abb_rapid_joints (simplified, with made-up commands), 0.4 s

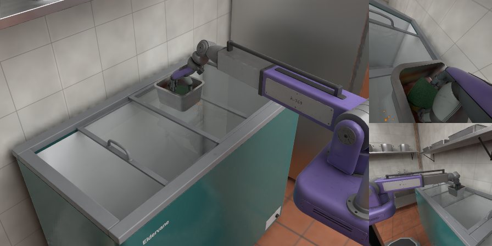R joints 10 89 203 28 -63 -51, 808 -50 921, 0 0 -100, 84 54 0, 52, tips 16 11 123, 21 79 123, 4 79 123, -13 75 120, -28 74 107. Torso joints 639. Camera -172 977 1779, 56 -59 -58, -74 -67 -3
MoveAbsJ [10.5,88.6,203.0,28.0,-62.7,-50.7], v10, fine, tool0;
g_MoveTo 52.1;
Set_thumb [16.2,11.4,122.8];
Set_index [20.8,78.6,123.3];
Set_middle [3.9,78.5,123.1];
Set_ring [-12.7,74.6,120.3];
Set_little [-28.0,73.9,107.3];
Set_torso [638.7];

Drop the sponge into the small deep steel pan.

MoveAbsJ [10.5,89.2,203.0,27.8,-63.2,-50.4], v20, fine, tool0;
g_MoveTo 75.1;
Set_thumb [14.5,3.0,121.9];
Set_index [20.8,93.0,122.1];
Set_middle [3.8,92.5,123.1];
Set_ring [-12.9,93.9,119.3];
Set_little [-28.1,92.0,102.6];
